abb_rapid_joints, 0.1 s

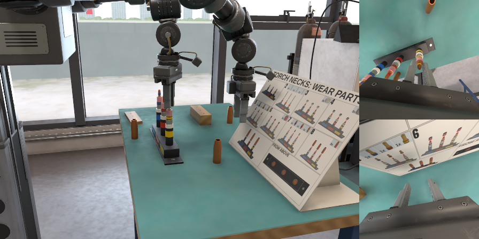R joints 95 4 -128 59 -59 23 -25, 641 -142 132, 0 0 -100, -9 -100 0, 45. L joints 96 -15 -106 88 -72 6 160, 420 -96 175, 0 0 -100, -55 -83 0, 18. Torso joints 830. Base. Camera 240 -972 414, 23 92 -31, 97 -24 1
T_ROB_R: MoveAbsJ [95.1,3.7,-127.7,58.8,-59.3,22.6,-24.9], vmax, fine, tool0;
T_ROB_R: g_MoveTo 45.5;
T_ROB_L: MoveAbsJ [96.5,-15.4,-106.2,88.4,-72.2,6.5,160.4], vmax, fine, tool0;
T_ROB_L: g_MoveTo 18.0;
Set_torso [829.9];
Set_base [0.0,0.0,0.0];

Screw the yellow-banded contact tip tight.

T_ROB_L: MoveAbsJ [96.4,-15.5,-106.2,88.2,-72.3,6.5,160.4], vmax, fine, tool0;
T_ROB_L: g_MoveTo 7.0;
